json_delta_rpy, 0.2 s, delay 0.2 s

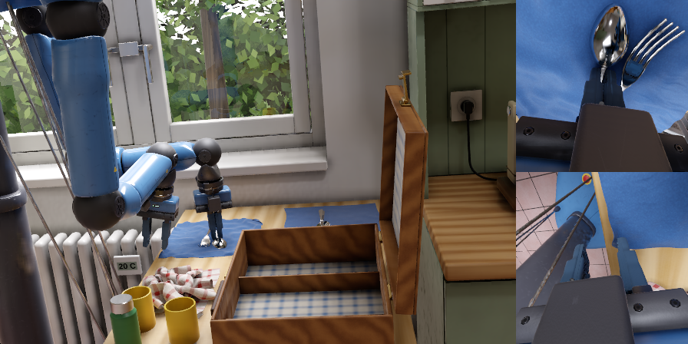R 226 17 40, -17 11 -98, 82 -53 -21, 37. L 396 28 14, 0 0 -100, -96 27 0, 6. Base. Camera -185 -1514 659, 41 87 -28, 89 -45 -10

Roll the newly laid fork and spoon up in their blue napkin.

{"left": {"position": {"x": 1.3, "y": 0.5, "z": 6.9}, "rotation": {"roll": 0.2, "pitch": -0.1, "yaw": 0.9}, "grip": 0.05}}
